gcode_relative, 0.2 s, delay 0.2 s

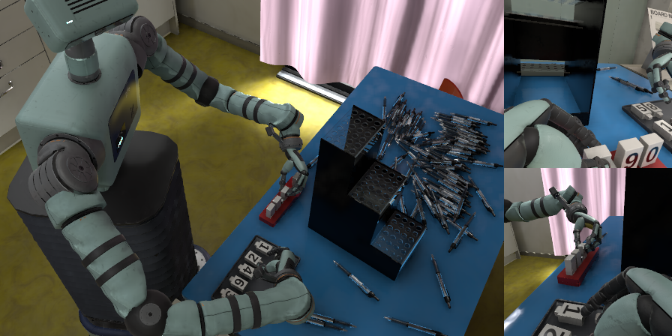R 456 -184 55, -64 37 -67, 50 87 0, 15, tips 13 20 105, 13 58 105, 6 36 62. L 486 37 48, -38 -69 -62, -88 48 0, 8, tips 14 -28 104, 17 -48 105, 4 -49 105. Base. Camera 506 -769 1081, -9 64 -76, 99 13 -1

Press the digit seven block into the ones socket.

T2 G91 G1 X-0.4 Y0.0 Z0.3 A0.0 B0.0 C0.0 S0.0
